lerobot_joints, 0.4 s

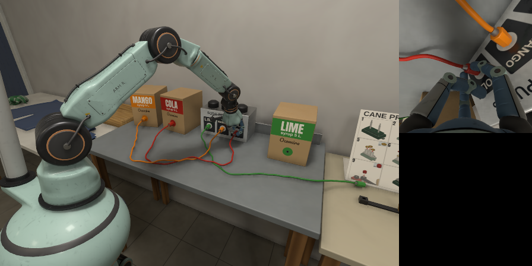R joints 24 44 79 20 33 -38, 622 -241 63, 35 0 -94, 94 0 35, 26, tips 0 28 103, 14 11 147, -15 5 147. Torso joints 286. Base. Camera -275 -561 532, 78 45 -44, 49 -87 -2
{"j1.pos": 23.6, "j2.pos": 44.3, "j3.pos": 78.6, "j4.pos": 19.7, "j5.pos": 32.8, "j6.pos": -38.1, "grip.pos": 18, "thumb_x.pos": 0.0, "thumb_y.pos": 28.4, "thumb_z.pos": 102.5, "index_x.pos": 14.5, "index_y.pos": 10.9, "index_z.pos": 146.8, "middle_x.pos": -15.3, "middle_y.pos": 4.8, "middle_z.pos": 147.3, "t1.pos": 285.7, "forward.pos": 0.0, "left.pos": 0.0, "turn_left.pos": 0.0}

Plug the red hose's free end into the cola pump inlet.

{"j1.pos": 24.1, "j2.pos": 43.6, "j3.pos": 81.1, "j4.pos": 21.1, "j5.pos": 31.4, "j6.pos": -40.1, "grip.pos": 15, "thumb_x.pos": 0.0, "thumb_y.pos": 28.4, "thumb_z.pos": 102.5, "index_x.pos": 12.3, "index_y.pos": 2.0, "index_z.pos": 144.7, "middle_x.pos": -15.0, "middle_y.pos": 3.6, "middle_z.pos": 146.7, "t1.pos": 285.6, "forward.pos": -0.2, "left.pos": 0.0, "turn_left.pos": 0.0}
